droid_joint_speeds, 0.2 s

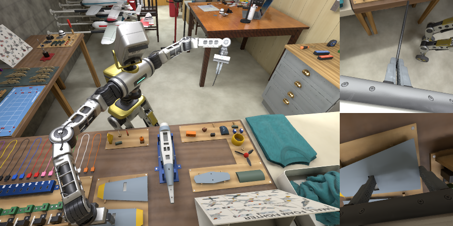R joints 109 78 -120 56 101 -82 28, 385 -640 45, 2 1 -100, -78 -62 -2, 96. L joints 118 74 -112 61 127 -99 -89, 433 481 176, 10 -53 -84, -98 -18 0, 5. Torso joints 374. Base. Camera 706 -600 851, -37 58 -72, 84 54 0

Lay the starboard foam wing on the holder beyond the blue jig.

[0.10, 0.01, 0.07, 0.07, -0.09, -0.14, 0.07, 0.13, 0.00, 0.00, 0.00, 0.01, 0.00, 0.00, 0.01, 1.00, 0.000, 0.000, 0.000, 0.00]
